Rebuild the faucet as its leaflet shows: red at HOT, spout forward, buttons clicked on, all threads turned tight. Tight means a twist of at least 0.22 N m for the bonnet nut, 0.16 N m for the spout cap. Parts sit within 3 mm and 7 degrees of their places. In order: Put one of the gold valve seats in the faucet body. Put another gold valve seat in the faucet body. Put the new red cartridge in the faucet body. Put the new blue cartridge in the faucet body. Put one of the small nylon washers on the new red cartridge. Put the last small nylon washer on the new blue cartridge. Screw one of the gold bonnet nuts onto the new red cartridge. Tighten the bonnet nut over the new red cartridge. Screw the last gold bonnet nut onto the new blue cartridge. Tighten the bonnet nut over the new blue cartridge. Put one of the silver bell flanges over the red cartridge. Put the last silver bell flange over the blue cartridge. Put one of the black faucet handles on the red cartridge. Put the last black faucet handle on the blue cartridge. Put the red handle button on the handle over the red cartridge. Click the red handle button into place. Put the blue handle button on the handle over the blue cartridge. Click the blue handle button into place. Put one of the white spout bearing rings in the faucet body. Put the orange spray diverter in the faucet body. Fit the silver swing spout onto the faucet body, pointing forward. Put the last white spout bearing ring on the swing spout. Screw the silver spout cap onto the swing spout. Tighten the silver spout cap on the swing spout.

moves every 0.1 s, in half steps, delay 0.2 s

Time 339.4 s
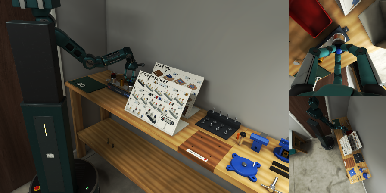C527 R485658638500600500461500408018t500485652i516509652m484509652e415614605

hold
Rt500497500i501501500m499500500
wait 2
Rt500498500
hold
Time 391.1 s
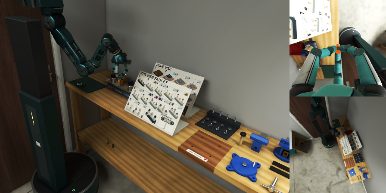C527 R469627576500600500402500478008t500489652i511507652m489507652e413621587

R515510565500488500500i485495492m514495493
R516516577500474500500i485495493m514495493
R514516571500468500500i485495492m514495492
R509512560500466500500i485495492m514495493
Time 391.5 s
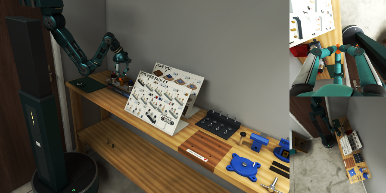C527 R471628587500600500403500477008t500489652i511507652m489507652e414622594

R507510552500466500500i485495492m514495493
R505510550500464500500i485495492m514495493
R505512550500462500500i485495492m514495493
R503512554502464500500i485495492m514495493
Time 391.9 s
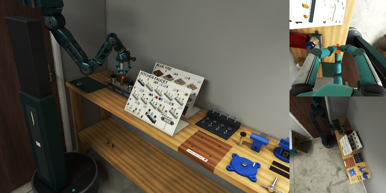C527 R473631599500600499411500454009t500489652i512507652m489507652e414622598

R501516562502466500500i485495492m514495493
R500520572500466500500i485495492m514495493
R496524582500464500500i485495492m514495493
R491526591500464500500i485495492m514495493
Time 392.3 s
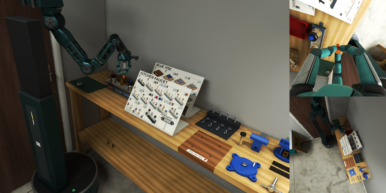C527 R474634611500600500427500432009t500489652i512507652m489507652e414623603

R483532597502466500500i485495492m514495493
R477536601502468500500i485495492m514495493
R475538599502470500500i485495492m514495493
R475538595500470500500i485495492m514495493
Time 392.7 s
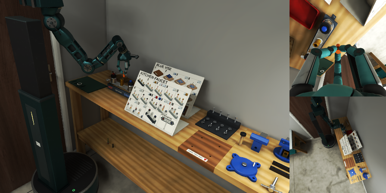C527 R471640631500600500446500416009t500489652i512507652m489507652e411625612

R475536585500474500500i485495492m515495493
R480530569502480500500i485495492m515496493
R486526545502486500500i485495492m515495493
R493518522502492500500i485495492m515496492
